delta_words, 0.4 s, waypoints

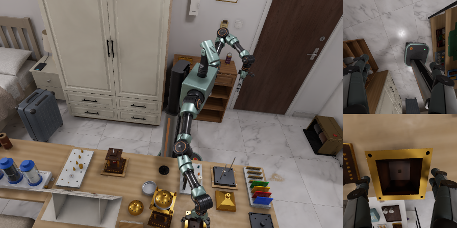R 258 1303 536, 0 100 -1, 99 0 -15, 126, tips 0 -75 146, 12 74 146, -12 74 147. L 663 1046 1560, 0 100 0, -40 0 -92, 126, tips 0 75 145, 12 -74 147, -12 -74 147. Base. Camera 1377, 6 67 74, 100 -9 0

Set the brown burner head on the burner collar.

R down 1 close 13t500509499i500490500m500490500 L right 0 tipaway 0 B500500500
